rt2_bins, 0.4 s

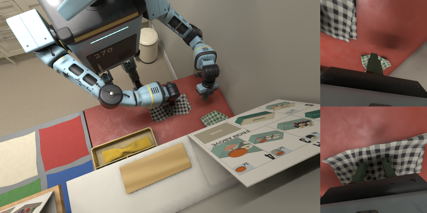R 414 153 14, 0 1 -100, 23 97 0, 46. L 514 342 87, 34 -8 -94, 22 98 0, 0. Base. Camera 650 -111 964, -26 21 -94, 54 84 4

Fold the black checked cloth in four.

0 128 128 145 128 128 128 140 128 128 128 128 128 128 255 128 128 128
